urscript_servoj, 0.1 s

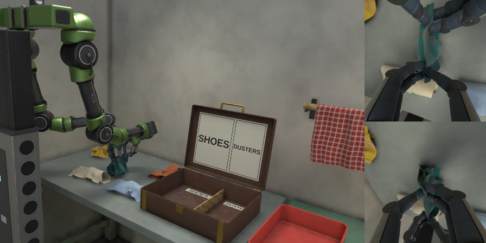R joints 3 10 80 62 -99 93, 492 -98 897, -14 38 -92, 0 -92 -38, 0, tips 0 -10 144, 12 8 145, -12 5 147. L joints -48 6 94 11 -76 133, 401 -97 896, 17 27 -95, 0 -96 -28, 0, tips 0 8 144, 12 -10 147, -12 -7 145. Torso joints 737. Base. Camera -783 -1378 1532, 80 56 -23, 58 -81 5
servoj([0.0578, 0.1725, 1.3896, 1.0873, -1.7297, 1.6268]) # right
rq_move(255) # right
set_thumb([0.000, -0.010, 0.144]) # right
set_index([0.012, 0.008, 0.145]) # right
set_middle([-0.012, 0.005, 0.147]) # right
servoj([-0.8340, 0.0971, 1.6368, 0.1833, -1.3269, 2.3170]) # left
rq_move(255) # left
set_thumb([0.000, 0.008, 0.144]) # left
set_index([0.012, -0.010, 0.147]) # left
set_middle([-0.012, -0.007, 0.145]) # left
set_torso([0.737])
set_base([0.000, 0.000, 0.0000])

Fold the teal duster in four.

servoj([0.1032, 0.1857, 1.3250, 1.0918, -1.7454, 1.5568]) # right
set_thumb([0.000, 0.000, 0.140]) # right
set_index([0.012, 0.003, 0.143]) # right
set_middle([-0.012, -0.006, 0.142]) # right
servoj([-0.8646, 0.1382, 1.5446, 0.1705, -1.2843, 2.3406]) # left
set_thumb([0.000, -0.001, 0.140]) # left
set_index([0.012, 0.002, 0.142]) # left
set_middle([-0.012, -0.001, 0.143]) # left
